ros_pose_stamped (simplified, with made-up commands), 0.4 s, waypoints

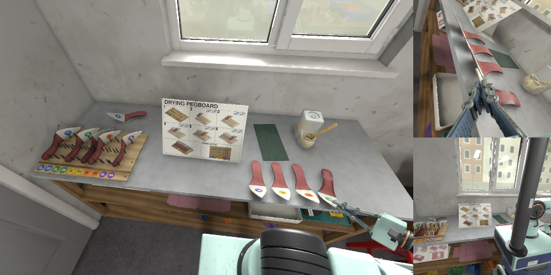R 304 -378 45, 65 66 -37, 62 -18 76, 3. Base. Head 6 49. Camera -2 143 763, 66 7 -75, 10 -99 0
pose: {position: {x: 0.3041, y: -0.3776, z: 0.0448}, orientation: {x: 0.529, y: 0.638, z: 0.557, w: 0.050}}
gripper: {position: 0.0028}
base: {forward: 0.0000, left: 0.0000, turn_left: 0.000}
head: {pan: 0.101, tilt: 0.852}

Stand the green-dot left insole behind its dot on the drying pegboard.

pose: {position: {x: 0.3037, y: -0.3773, z: 0.0895}, orientation: {x: 0.529, y: 0.641, z: 0.554, w: 0.052}}
gripper: {position: 0.0000}
base: {forward: 0.0005, left: -0.0011, turn_left: 0.000}
head: {pan: 0.098, tilt: 0.850}
